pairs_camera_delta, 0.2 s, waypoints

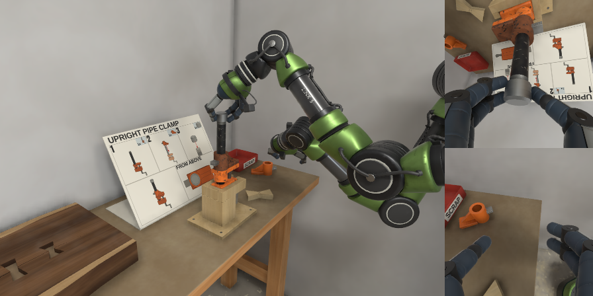R 245 34 1064, 35 37 86, 91 7 -40, 74, tips 0 -46 145, 12 45 147, -12 45 147. L -3 -90 818, -30 56 77, -87 17 -46, 27, tips 0 22 145, 12 -23 146, -12 -21 146. Base. Camera 528, 1 -94 -33

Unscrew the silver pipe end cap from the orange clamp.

R: position x=+0 y=+0 z=+0 grip=+1 thumb thumb_x=+0 thumb_y=+0 thumb_z=+0 index index_x=+0 index_y=-1 index_z=+0 middle middle_x=+0 middle_y=-1 middle_z=+0 | L: position x=+2 y=-1 z=+1 rotation rx=-0.1 ry=-29.9 rz=-9.9 grip=-15 thumb thumb_x=+0 thumb_y=-14 thumb_z=-5 index index_x=+0 index_y=+13 index_z=-4 middle middle_x=+0 middle_y=+10 middle_z=-3 | base forward=+0 left=+0 turn_left=+0.0
